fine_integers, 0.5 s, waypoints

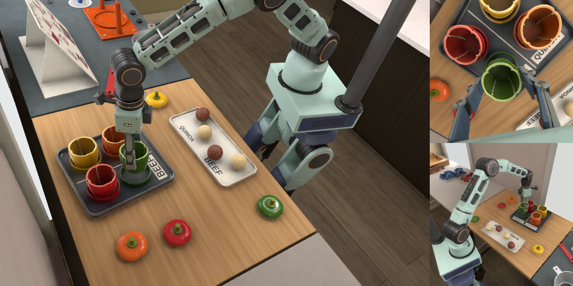R 592 183 117, 0 0 -100, -24 -97 0, 73. Base. Camera 617 839 872, -25 -64 -73, -96 23 12
59189,18319,11674,31182,-3769,-30,7299,0,0,0

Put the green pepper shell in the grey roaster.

59179,18321,8324,31178,-3751,-39,6999,-13,10,1
